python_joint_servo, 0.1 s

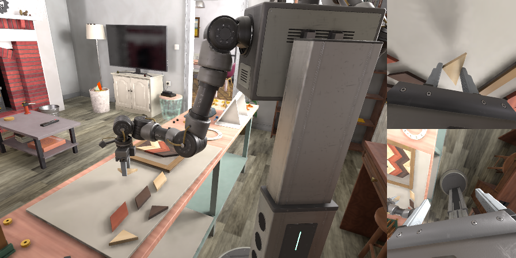R joints 128 6 -85 127 -71 35 -141, 315 -26 550, 0 0 -100, 0 -100 0, 110. L joints -4 9 56 93 45 -102 -15, 178 615 67, -1 0 -100, 100 -7 -1, 43. Torso joints 902. Base. Camera -700 415 621, 92 -9 -38, -9 -100 4
right.servo_j([2.242, 0.103, -1.479, 2.216, -1.242, 0.614, -2.462])
right.gripper.move(0.110)
left.servo_j([-0.072, 0.164, 0.972, 1.617, 0.794, -1.774, -0.254])
left.gripper.move(0.043)
torso.move(0.902)
base.move(0.000, 0.000, 0.000)

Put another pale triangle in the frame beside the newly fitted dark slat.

right.servo_j([2.242, 0.103, -1.478, 2.217, -1.242, 0.614, -2.461])
left.servo_j([-0.110, 0.117, 0.757, 1.723, 0.816, -1.792, 0.035])
left.gripper.move(0.038)
